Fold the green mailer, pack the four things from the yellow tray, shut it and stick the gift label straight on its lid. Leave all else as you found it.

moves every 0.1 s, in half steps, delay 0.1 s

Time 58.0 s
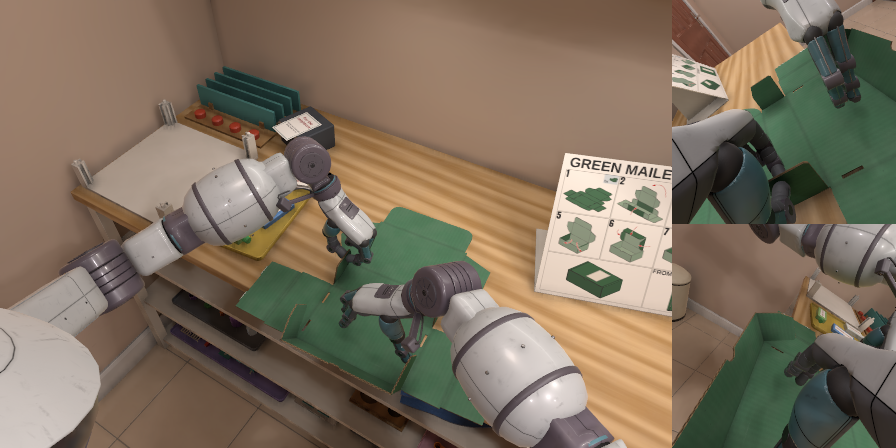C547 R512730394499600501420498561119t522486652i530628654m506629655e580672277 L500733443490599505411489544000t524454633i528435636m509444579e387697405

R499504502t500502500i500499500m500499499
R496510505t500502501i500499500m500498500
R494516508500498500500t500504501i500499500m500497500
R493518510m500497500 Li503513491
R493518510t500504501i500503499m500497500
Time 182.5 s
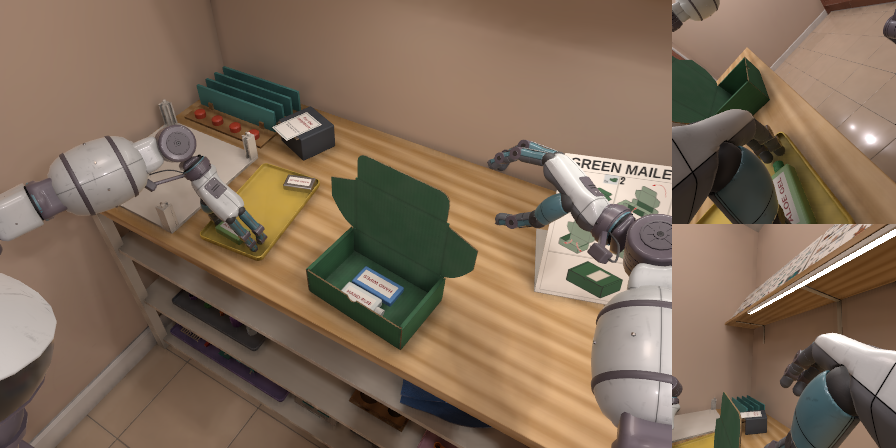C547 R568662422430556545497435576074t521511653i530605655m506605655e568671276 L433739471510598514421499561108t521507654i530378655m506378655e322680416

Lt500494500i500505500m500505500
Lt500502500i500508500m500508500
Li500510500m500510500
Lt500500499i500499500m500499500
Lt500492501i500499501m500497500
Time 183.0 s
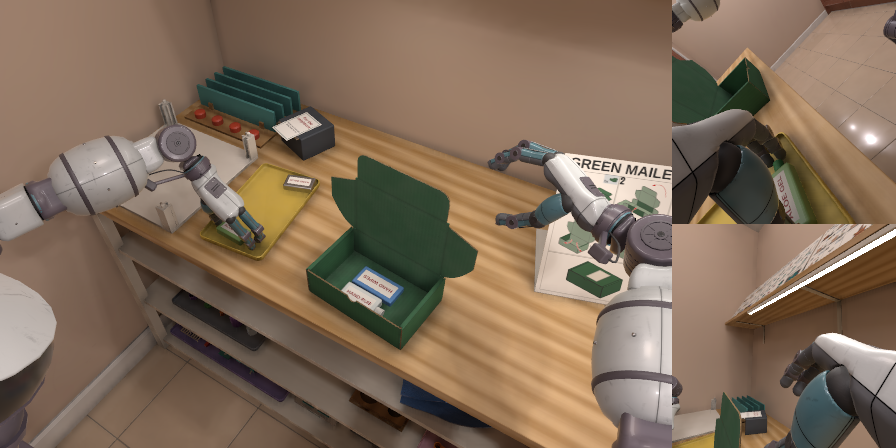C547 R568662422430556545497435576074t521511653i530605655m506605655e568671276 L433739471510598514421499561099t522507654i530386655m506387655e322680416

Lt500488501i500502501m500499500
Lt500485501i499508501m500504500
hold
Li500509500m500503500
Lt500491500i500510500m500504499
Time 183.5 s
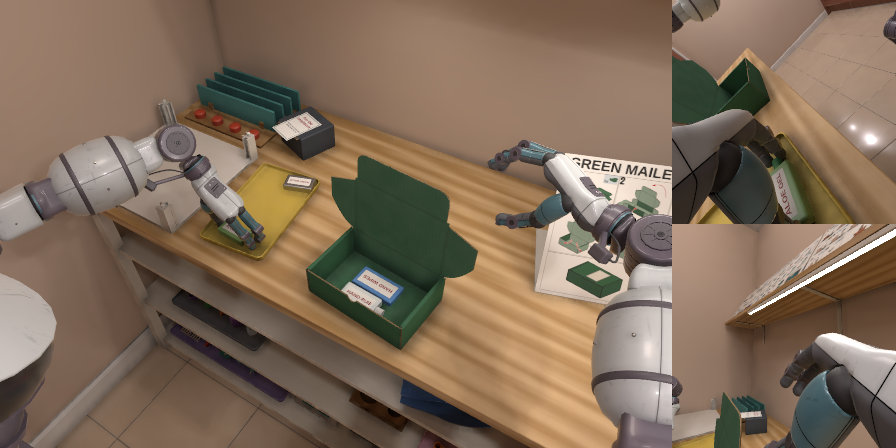C547 R568662422430556545497435576074t521511653i530605655m506605655e568671276 L433739471510598514421499561091t521497654i530385655m506386655e322680416

hold
Lt501489500i500511500m500504500
Lt501487500
hold
L500496500
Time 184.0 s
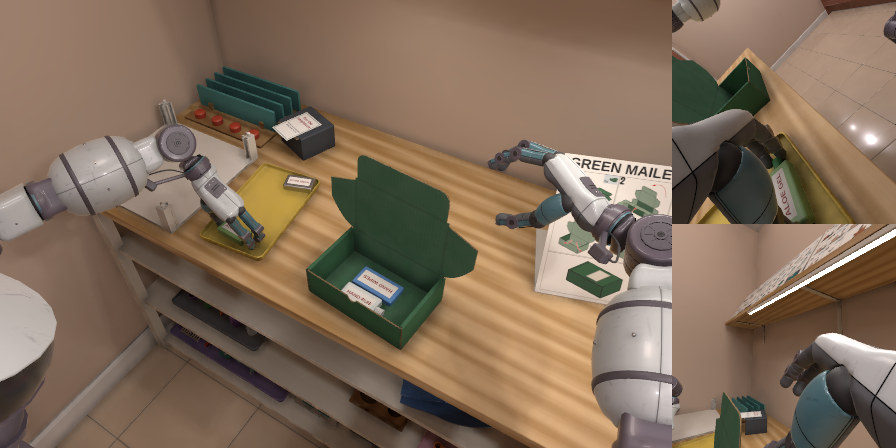C547 R568662422430556545497435576074t521511653i530605655m506605655e568671276 L433739471510598514421499561089t521497654i531386654m505389654e322680416

L500466500i499512501m501503500
L500432500
L503404499e494464513
L510402494e499464515
L530418483
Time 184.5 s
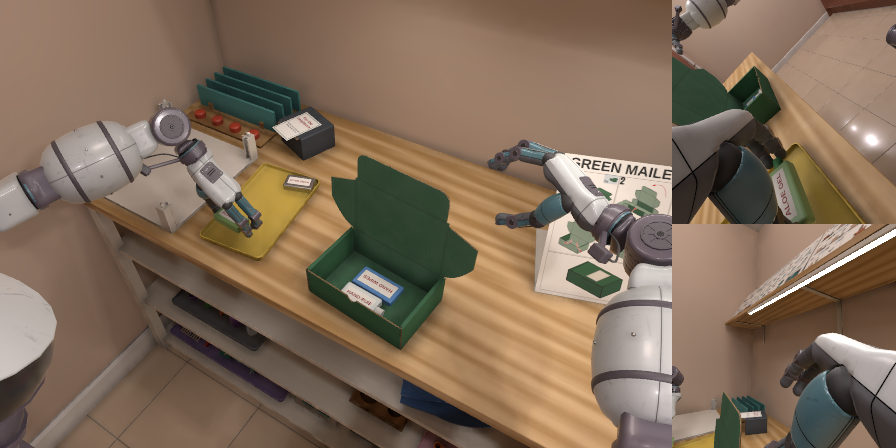C547 R568662422430556545497435576074t521511653i530605655m506605655e569671276 L435720471510598515421499561089t521497653i531386655m506389654e321674418

L554446470498502499500
L578472457
L593488449
L602496445
L602496445e567518518
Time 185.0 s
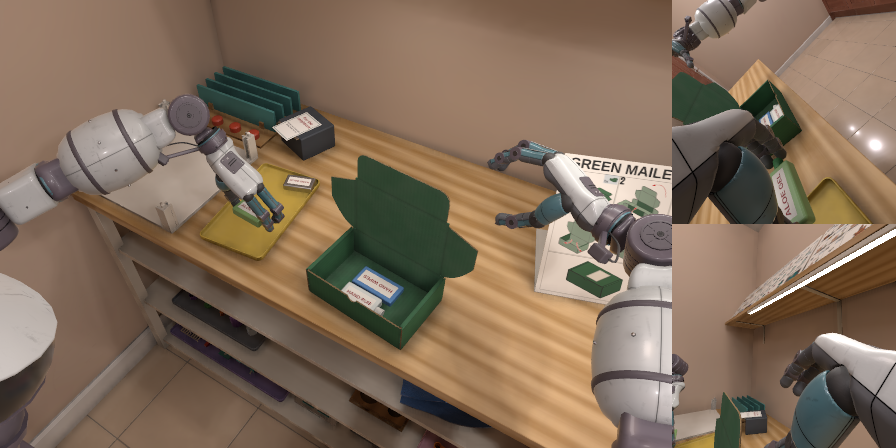C547 R568662422430556545497435576074t521511653i530605655m506605655e569671276 L454715460510599514421500562089t521497653i531386655m506389654e333677422

L600496444e569516518
L600494444e573516515
L600496444501502498500e576518512
L602496445
L600498444
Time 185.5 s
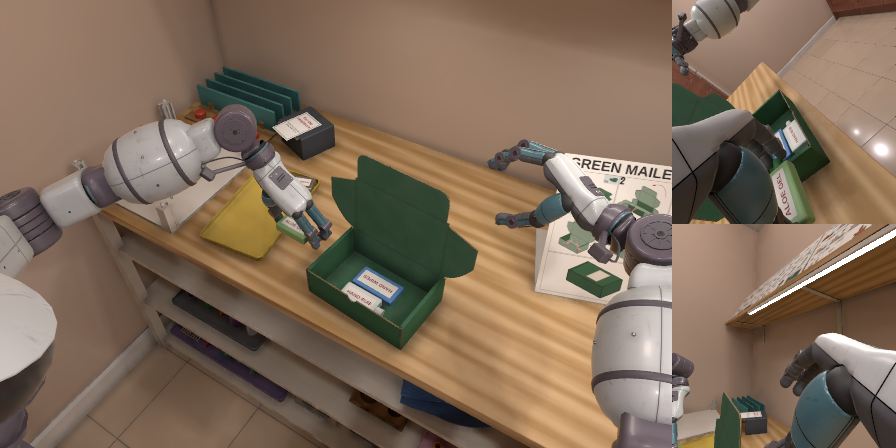C547 R568662422430556545497435576074t521511653i530605655m506605655e569671276 L479714446510599514422499562089t521497653i531386655m506389654e352682426

L602494445
L599496445
L599496445t502486501
L597502446500502500500e585504498
L589512454
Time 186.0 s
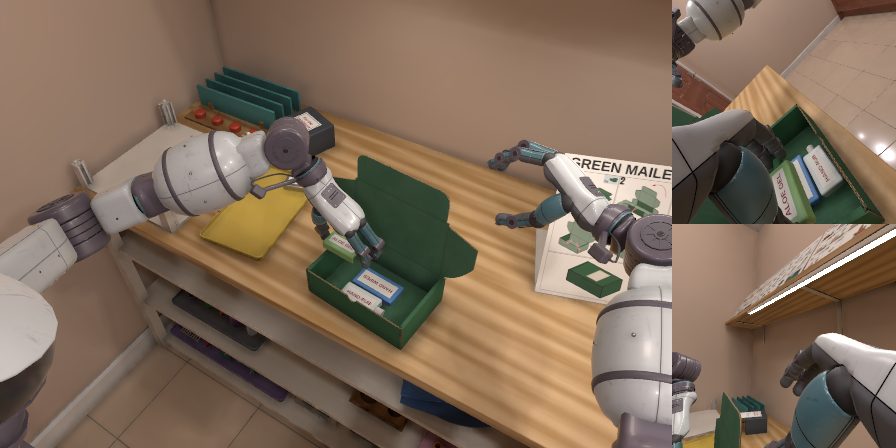C547 R568662422430556545497435576074t521511653i530605655m506605655e569671276 L505713432510599514422499563089t522497654i531386655m506389654e374685426

L566542474
L540576495
L520590509
L508582515
L506564512
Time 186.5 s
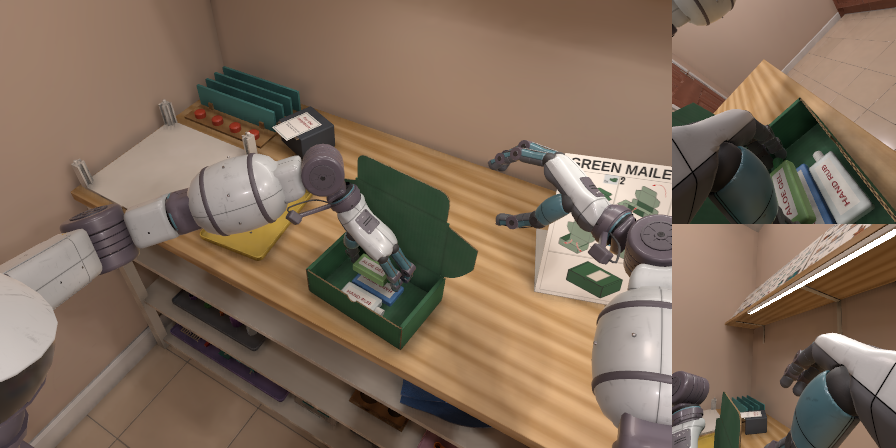C547 R568662422430556545497435576074t521511653i530605655m506605655e569671276 L515731430510599514423499563089t522497654i531386655m506389654e383691422

L504546506
L503524504
hold
hold
hold
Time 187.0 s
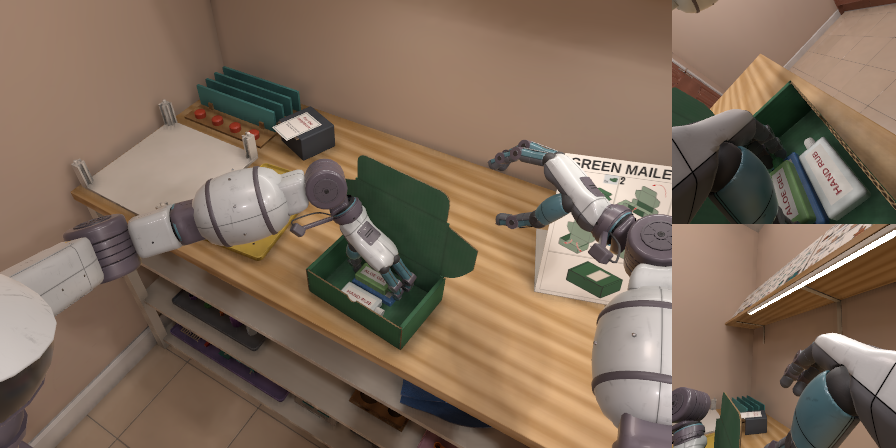C547 R568662422431556545497435576074t521511653i530605655m506605655e569671276 L516735431511598514423500563089t522497654i531386655m506389654e384694421

Lt500490501i499509501m500502500
Lt500497500i500503500m500501500
Lt500501500i500499500m500499500
hold
Lt500501500i500499500m500499500
Lm500499500
Lt500503500i500497500m500496500
Lt500506500i499494500m500492500
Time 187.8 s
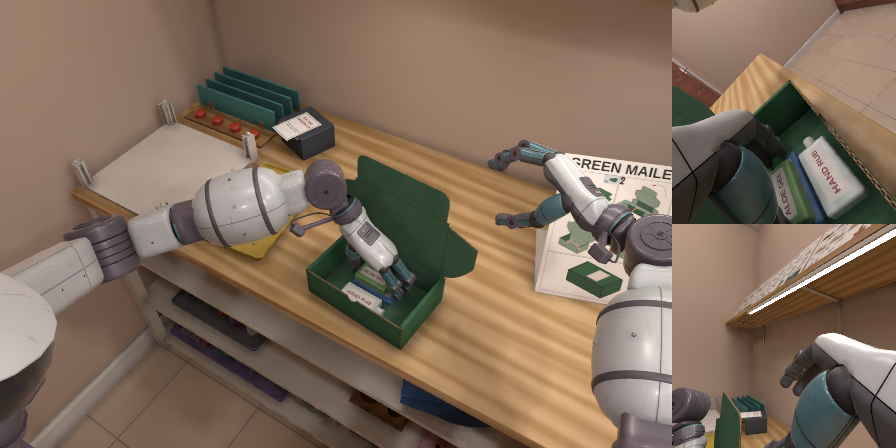C547 R568662422430556545497435576074t521511653i530605655m506605655e568671276 L516736431510598514423499563095t522500654i531383655m505387654e384694421

Lt500505500i499495500m500492500
Lt500502500i499499500
L499492497
L495456493e494480513
L488416488e488466521
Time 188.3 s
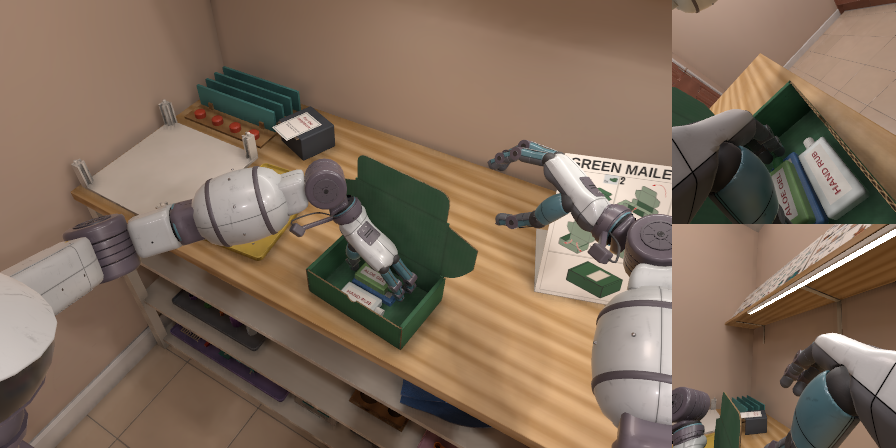C547 R568662422430556545497435576074t521511653i530605655m506605655e569671276 L515733430510598514422499563105t522505653i530379655m505379654e383693422

L481398489e485460522
L471408495497500501500e482464520
L450438521495498502500e464472516
L430466544494494504500e446480512
L414486559493494505500e434484508
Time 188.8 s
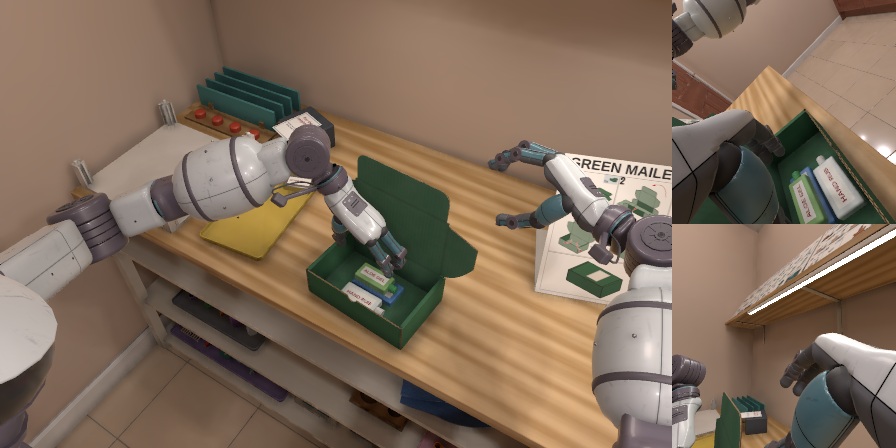C547 R568662422430556545497435576074t521511653i530605655m506605655e569671276 L505714433509599513421500562105t522505653i530379655m505379654e375684426

L409490565493494505500e433484506
L409494565493494505500e434484504
L409492565493494505500e437482503
L410494563492494507500e439482502
L412492564493494505500e445480500
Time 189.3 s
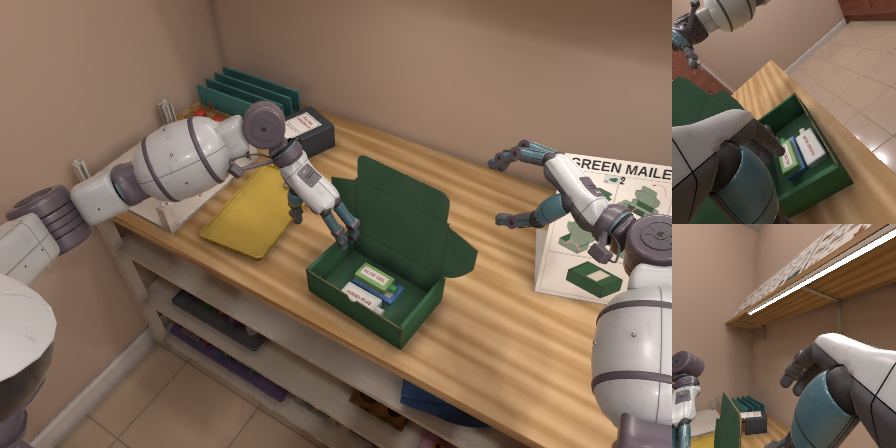C547 R568662422431556545497435576074t521511653i530605655m506605655e569671276 L480711451504600506418500557105t522505653i530379655m505379654e358680427

L413492565493494505500e449480500
L420494570493494505500t500499500i500501500m500501500
L437500576496490505500t500497500i500502500m501502500
L459500585496488503500t499500500
L481506595499486502500t499500500m500501500
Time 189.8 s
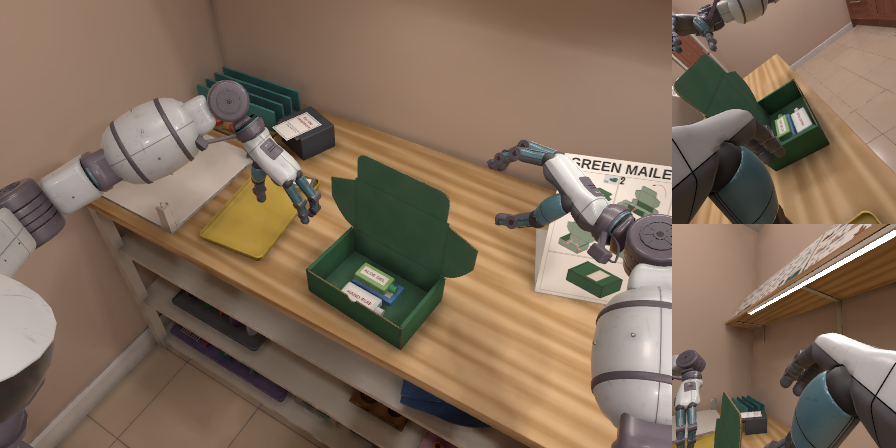C547 R568662422431556545497435576074t521511653i530605655m506605655e569671276 L464710468501600502414500551102t522503654i530381655m506381654e350676428

L500510602502484501500t500496500i500503500m500502500
L511512607504482500500t500499500i500501500
L514512609504482500500t500498500i500503500m500504500e561478516
L516510610504482500500m500501500e567472517
L518510611504482500500t500494500i500504500m500502500
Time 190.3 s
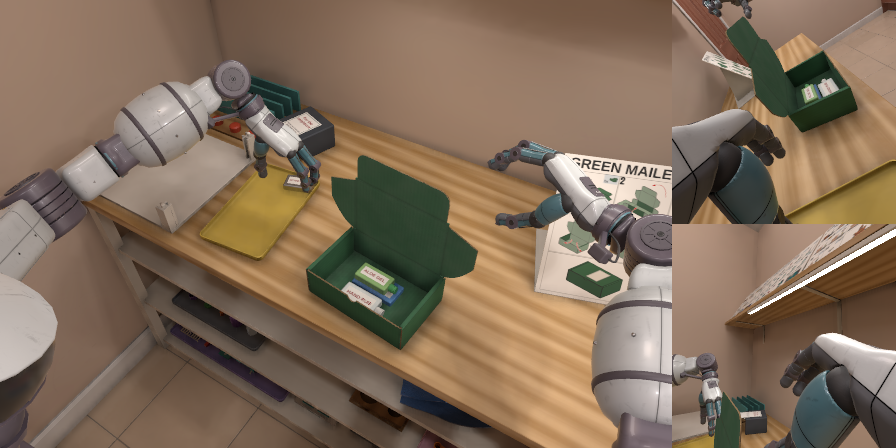C547 R568662422431556545497435576074t521511653i530605655m506605655e569671276 L466713498501600502407500537096t521500654i530385655m506384654e363672431

L519514609504482500500t500499500i500502500m500503500
L518510602506484501500m500501500
L513506566506490501500t500497500i500504500m500502500
L507502528t500501499i500501500
L500500504504498500500t500501500
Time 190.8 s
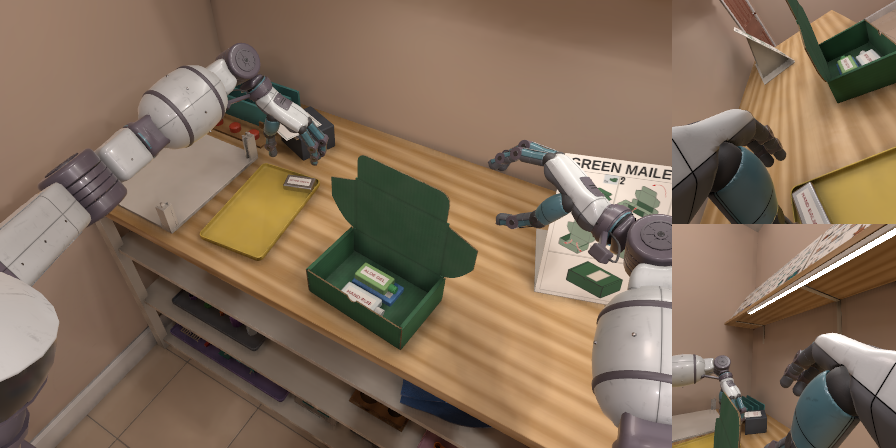C547 R568663422430556545497435576074t521511653i530605655m506605655e569671276 L468715515501600504404500528089t521497654i530389655m506386654e381665433

Lt500501500i500498500
Lt500499500
hold
hold
L503502499
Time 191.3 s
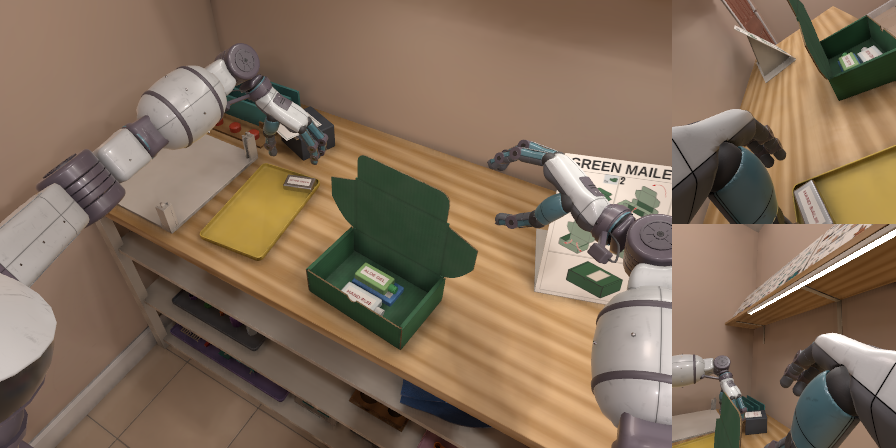C547 R568662422430556545497435576074t521511653i530605655m506605655e569671276 L468715515501600505404500528090t521498653i530387655m506387654e380666433

hold
hold
L502500501
hold
hold
L494538504497500501500
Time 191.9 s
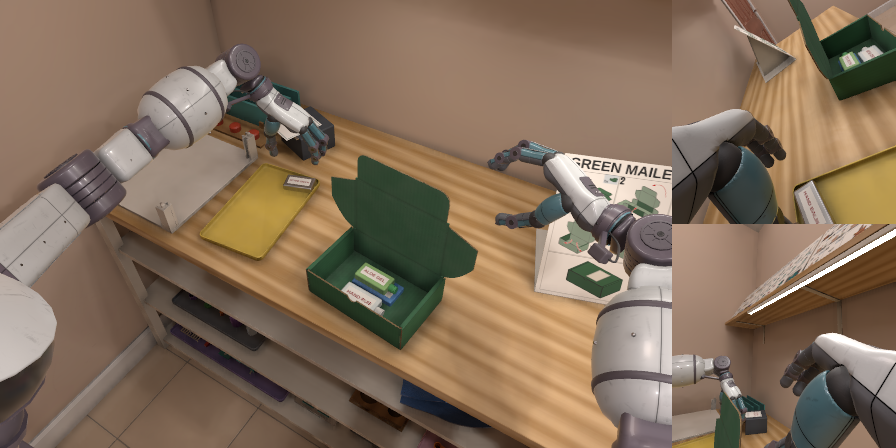C547 R568662422430556545497435576074t521511653i530605655m506605655e569671276 L469716515501600505404500528090t521498653i530387655m506387654e381666433

L489574508493502501500
L489592508492502503500
L494578508495502502500
L496558505
L495538502499500502500
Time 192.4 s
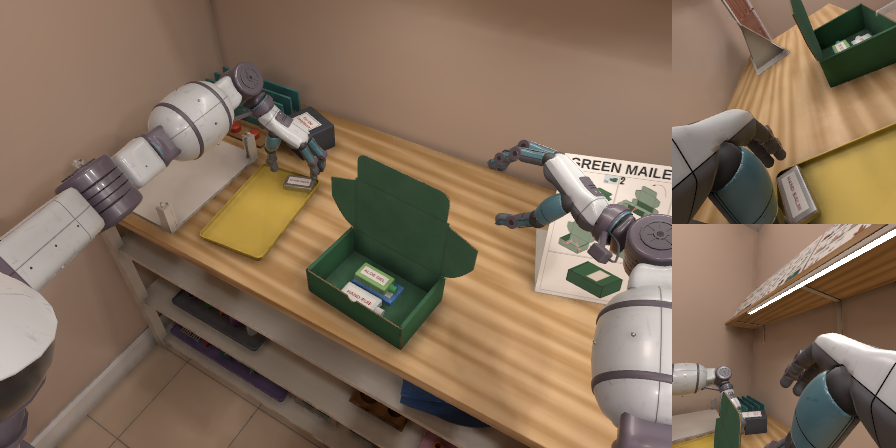C547 R568663422430556545497436576074t521511653i530605655m506605655e569671276 L467734516500600500404500529090t521498653i530387655m506387654e391668431

L484518501
L472506502
L463504502
L461504503
L461504503
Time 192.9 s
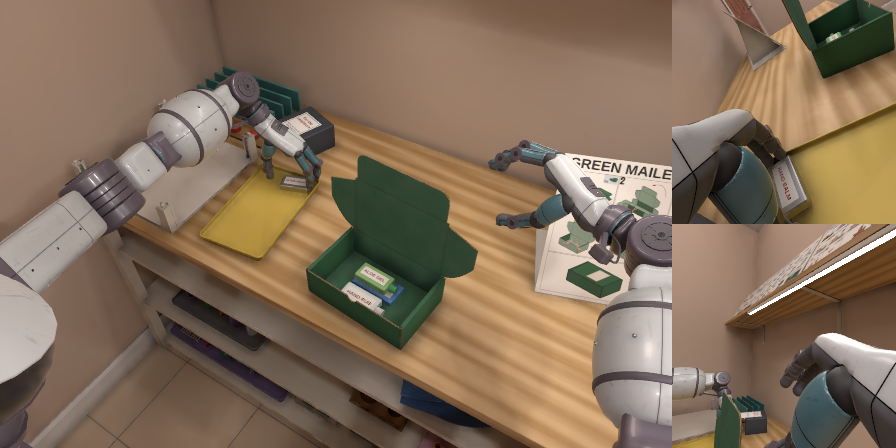C547 R568662422430556545497435576074t521511653i530605655m506605655e569671276 L461736516500600500404500529092t521498653i529386654m506386654e386670431

L465502503i501502501m500502501e465502503
L480494499e474496503
L499484497i501503500
L512466497m500502500
L517454497i500500499
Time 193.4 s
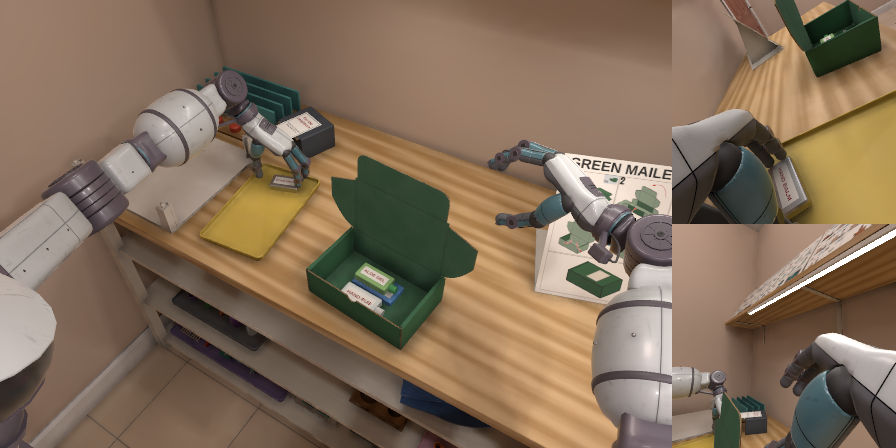C547 R568662422431556545497435576074t521511653i530605655m506605655e568671276 L457734517500600500404500529089t521498653i530388655m506387655e381670432

L512464499i499499500m500499500
L503486499
hold
hold
hold
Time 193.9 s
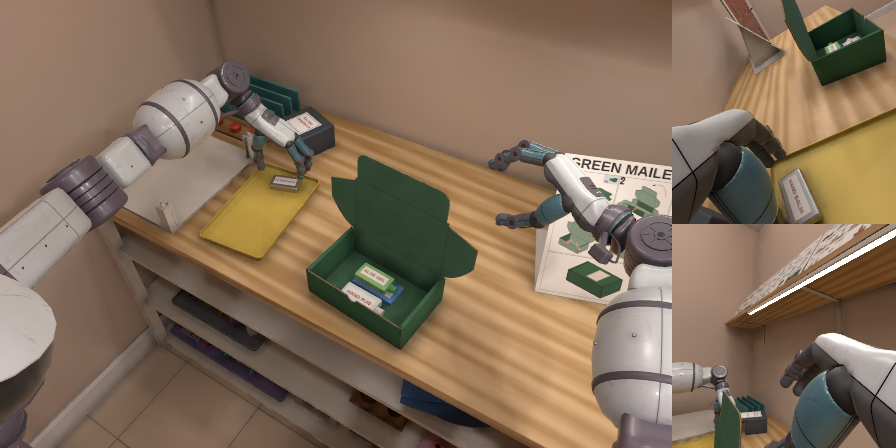C547 R568662422430556545497435576074t521511653i530605655m506605655e568671276 L459728516499600500404499529090t521497653i530387655m506387655e381668432

hold
L501498498
hold
hold
hold
L504524497505498498500t500499500
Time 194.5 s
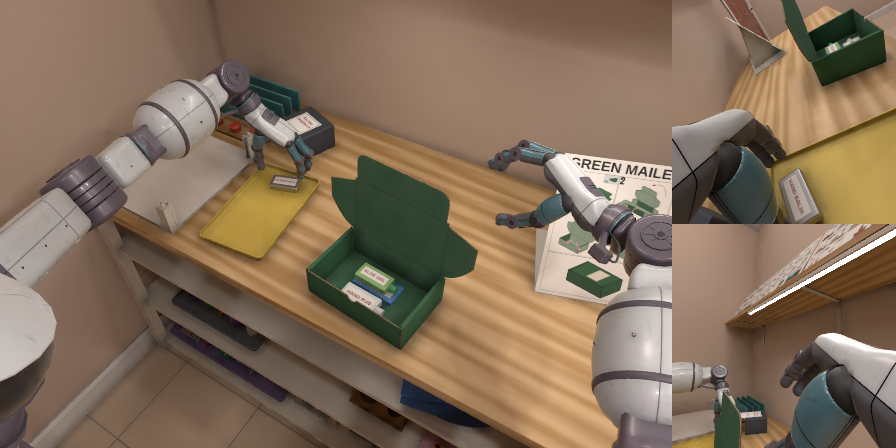C547 R568662422430556545497435576074t521511653i530605655m506605655e568671276 L459728516499600500404500529090t521497653i530387655m506387655e381668432

L507546495511496496500
L504558495
L500546500
L500528500m500501500
L500514500
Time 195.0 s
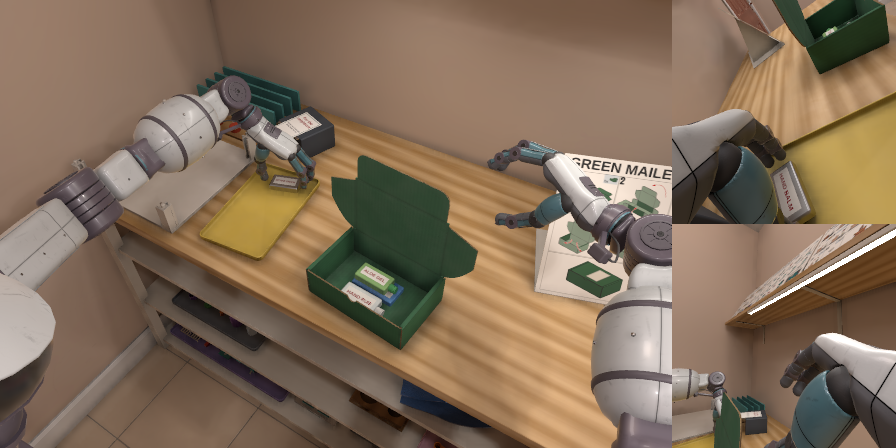C547 R568662422431556545497435576074t521511653i530605655m506605655e568671276 L460738516501600504404500527089t521497653i530387655m506387655e378675430

hold
Lt500498500i500501500m500501500
Lt500495500i500505500m500505500
Lt500492500i500508500m500508500
Lt500490500i500510500m500510500
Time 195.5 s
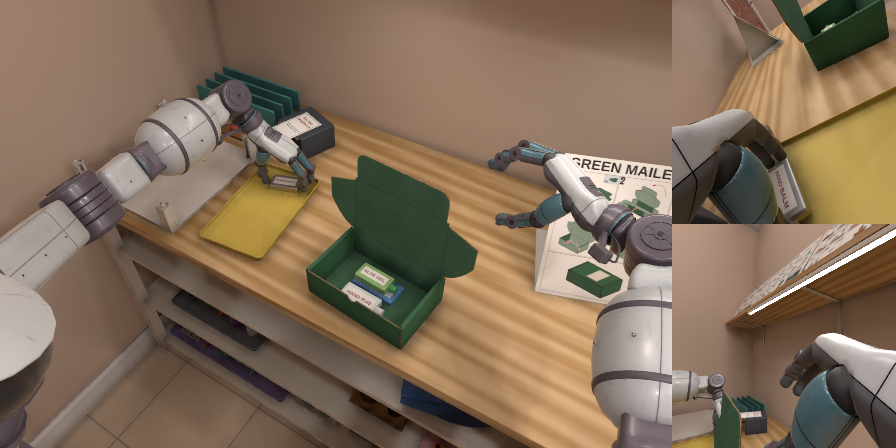C547 R568662422430556545497435576074t521511653i530605655m506605655e568671276 L460739516501600504404500527080t522492653i529392655m506392655e378675430

Lt500499500i501500500m500500499
Lt500495500i500502500m500500499
Lt500489500i500505500m500502499
Lt501486500i500509500m500504500
Lm500505500
Lt501486499i500510499m500507499
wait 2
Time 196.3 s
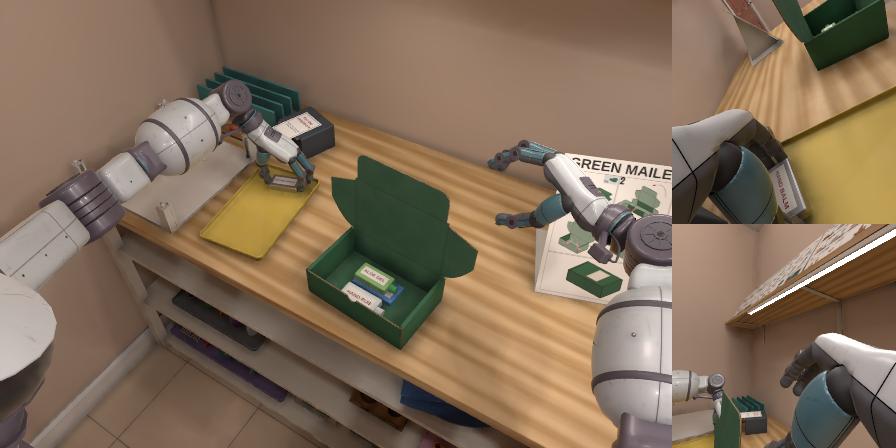C547 R568662422430556545497435576074t521511653i530605655m506605655e568671276 L460739516501600504404500527073t522488653i530395654m506395654e378675430

Lm500505500
L500494500
L500466500
L500434500
L499406497e470468512
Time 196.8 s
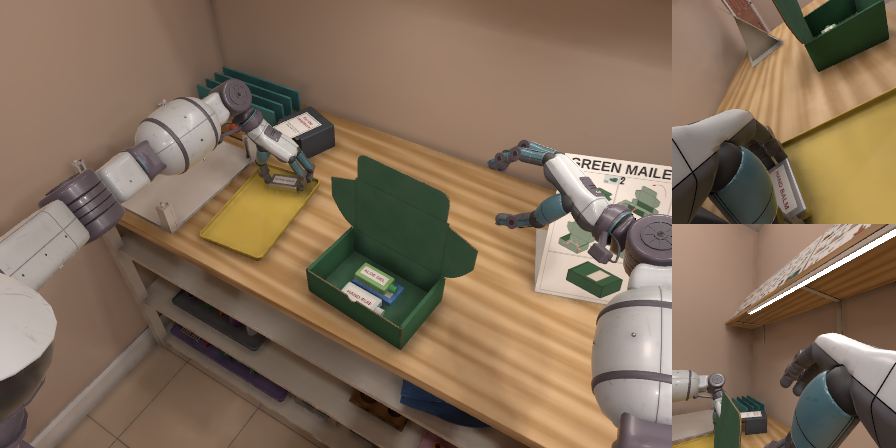C547 R568663422430556545497435576074t521511653i530605655m506605655e568671276 L460735516501600505404500527073t522489653i530395654m506395655e376673431

L499400488e465466512
L500414467500506500500
L502438441500510500500
L501466414500514500500
L503480397498516499500
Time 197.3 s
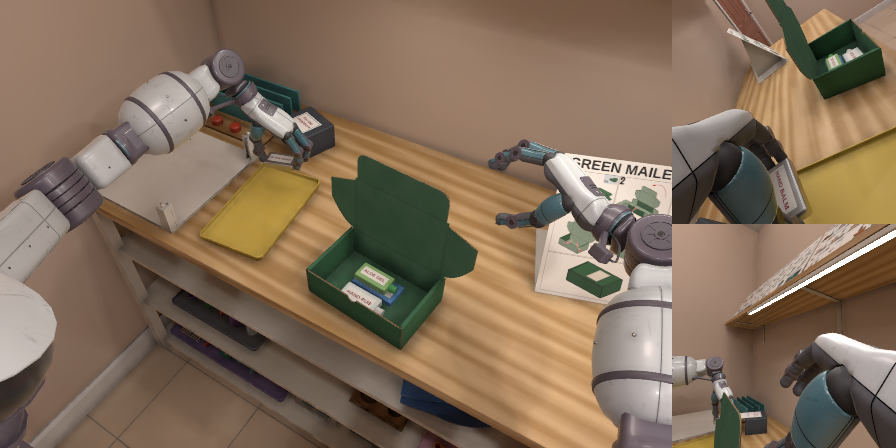C547 R568662422430556545497435576074t521511653i530605655m506605655e569671276 L460714507501600506405499531073t522489653i530395654m506395655e363671431

L502488388498518499500
L503488386498518499500e441518485
L505488387496520498500e448508488
L507490388496520500500e459508489
L516494392496518500500
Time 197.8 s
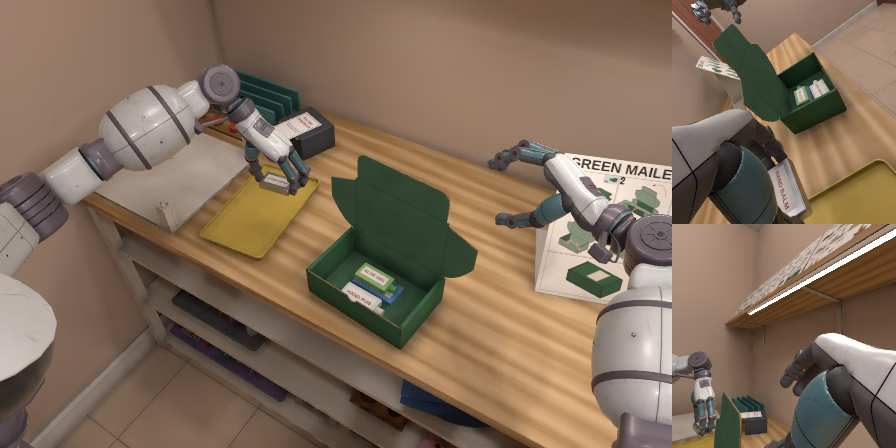C547 R568662422430556545497435576074t521511653i530605655m506605655e569671276 L461710476502600506412499547073t522489653i530395654m506395655e348675428

L529496397497516501500
L549498406498512499500
L564502413498508499500
L575504416496506498500e543516503
L578504420497506501500e552514503
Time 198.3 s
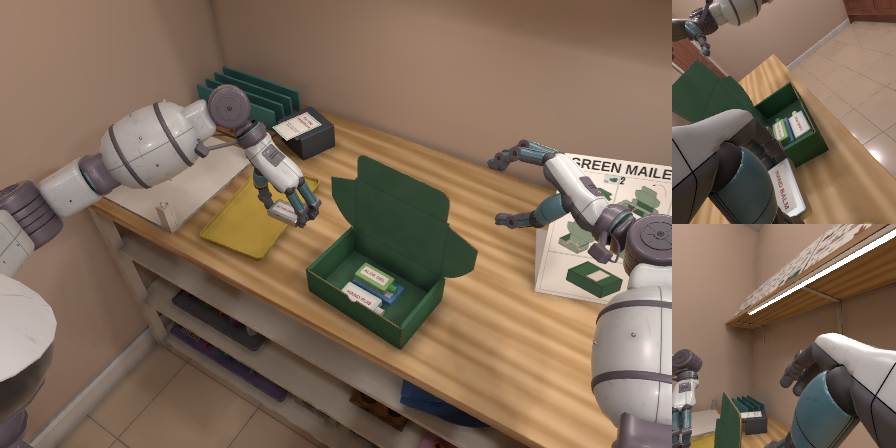C547 R568662422430556545497435576074t521511653i530605655m506605655e569671276 L473710452503600505417499556073t522489653i530395654m506395655e352679427

L582504422498508499500e559514502
L583504420498508499500
L582506422500506500500
L580506421500506500500
L579508423501506498500
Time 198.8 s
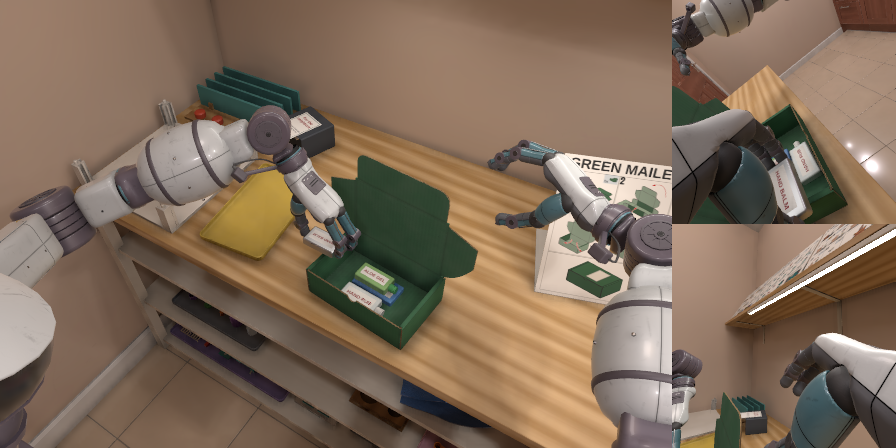C547 R568662422430556545497435576074t521511653i530605655m506605655e568671276 L492711434502600504420499560073t522489653i530395654m506395655e368683427

L574514429499506497500
L553542450e540522490
L528572474500502500500
L509586491
L502582496
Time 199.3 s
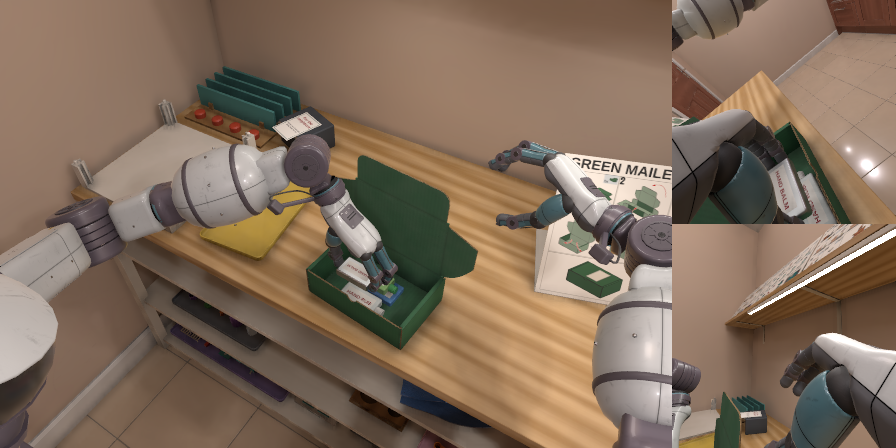C547 R568663422430556545497435576074t521511653i530605655m506605655e569671276 L506722421502600504422499563073t522489653i530395654m506395655e378690424

L499564502
L500546500
L500522500
hold
hold
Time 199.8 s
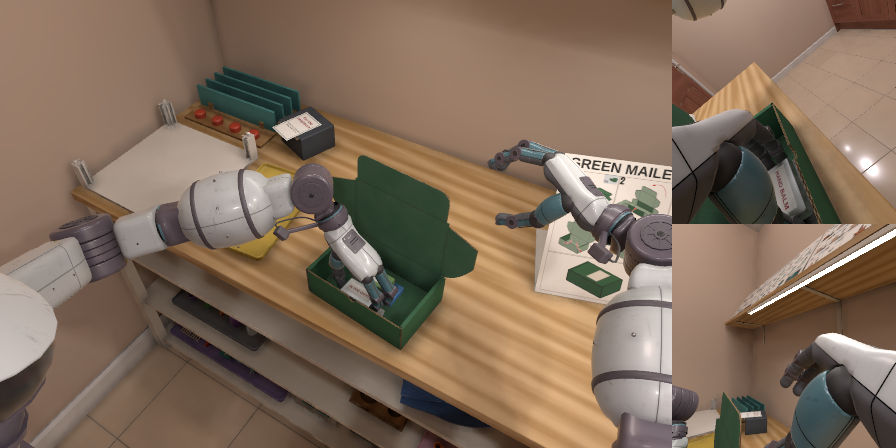C547 R568662422430556545497435576074t521511653i530605655m506605655e569671276 L506734421503600504422500563073t522489653i530395654m506395654e377694421

hold
hold
hold
L499502502
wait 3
Re496510505
Re489526510
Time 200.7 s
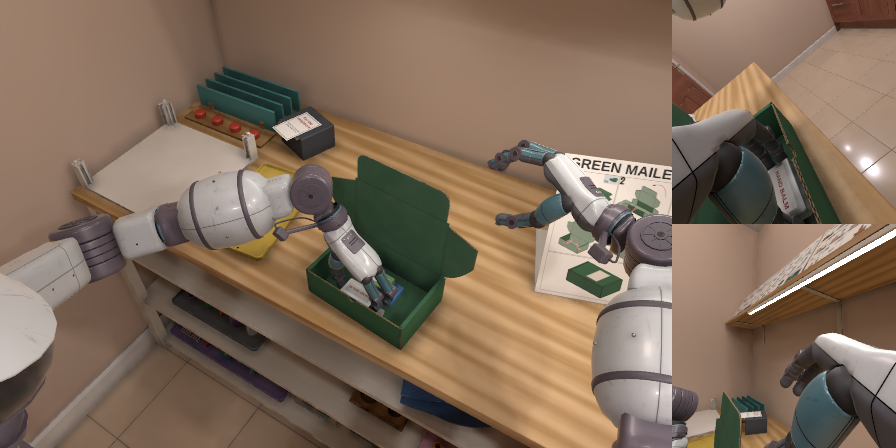C547 R568662422430556545497435576074t521511653i530605655m506605655e568672276 L505734421503600504422500563073t522488653i530395654m506395654e377694421

R499500502e483538516
Re479544521
Re476544522
Re475542526
Re474542527
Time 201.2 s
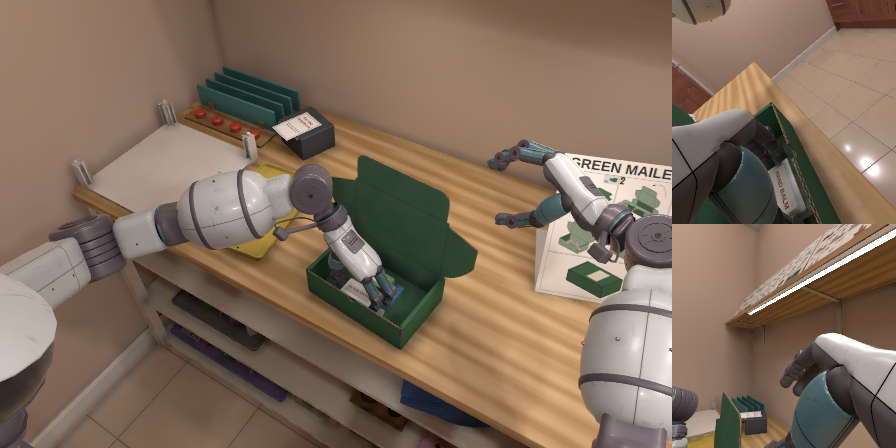C547 R568662422430556545497435576074t521511653i530605655m506605655e563682281 L505734421503600504422500563073t522488653i530395654m506395654e376694421

Re474540527
hold
hold
hold
hold
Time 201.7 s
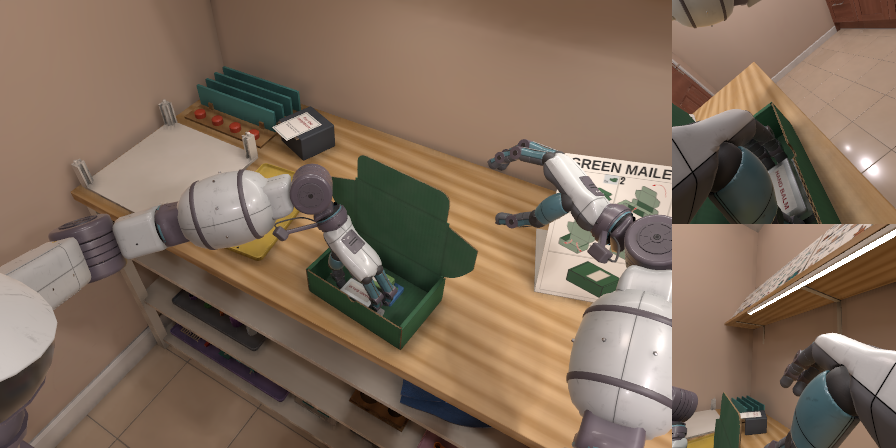C547 R568662422430556545497435576074t521511653i530605655m506605655e560687285 L505734421503600504422500563074t522489653i530395654m506395655e377694421

Lt501492500i499505500m500503500
Lt500499500i500501500m500501500
Lt500501500i500499500m500499500
hold
Lt500501500i500499500m500499500
Li500499500m500499500
Lt500504500i500495500m500495500
Lt500505500i500494500m500494500
Li500496500m500496500
hold
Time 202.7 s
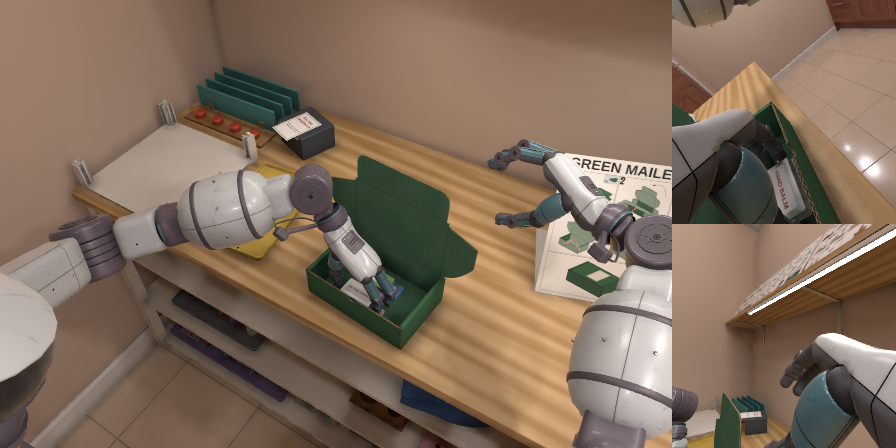C547 R568662422430556545497435576074t521511653i530605655m506605655e560687285 L505734421503600504422500563087t522495653i530388654m506388655e377694421

L500480500
L498436499
L496400505498500499500e500458522
L487394514495498497500e491456523
L468414534489492495500t500502500i500499500m500498500
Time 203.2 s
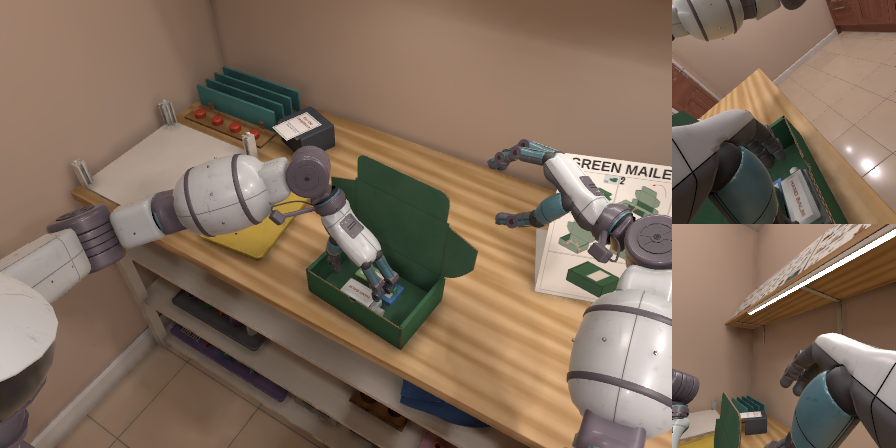C547 R568662422430556545497435576074t521511653i530605655m506605655e560687285 L504718422504600503422501562087t522496653i530388654m506388655e376687425

L446440558480488491500
L427458578472484489500t500503500i500498500m500498500
L419466586468482487500m500498500
L418466587469482485500t500502500i500497500m500498500e426498493
L418468587469482485500t500502500m500498500e430498493
